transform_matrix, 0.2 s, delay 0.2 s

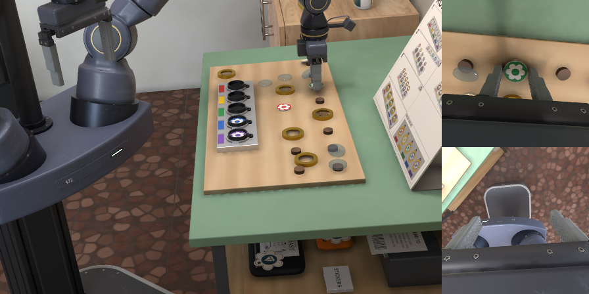R 336 -101 1134, 0 0 -100, 0 -100 0, 110. L 373 585 833, 0 0 -100, 62 -79 0, 42. Camera 1263 -812 1583, -58 65 -49, 78 62 -9
right matrix: 1.000 0.000 -0.001 0.336 0.000 -1.000 -0.002 -0.101 -0.001 0.002 -1.000 1.134; gripper: 0.110
left matrix: 0.787 0.617 -0.003 0.373 0.617 -0.787 -0.002 0.585 -0.003 0.000 -1.000 0.833; gripper: 0.042

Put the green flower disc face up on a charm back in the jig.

right matrix: 1.000 -0.002 -0.001 0.336 -0.002 -1.000 -0.002 -0.101 -0.001 0.002 -1.000 1.133
left matrix: 0.787 0.617 -0.001 0.373 0.617 -0.787 -0.001 0.584 -0.001 0.000 -1.000 0.839; gripper: 0.033
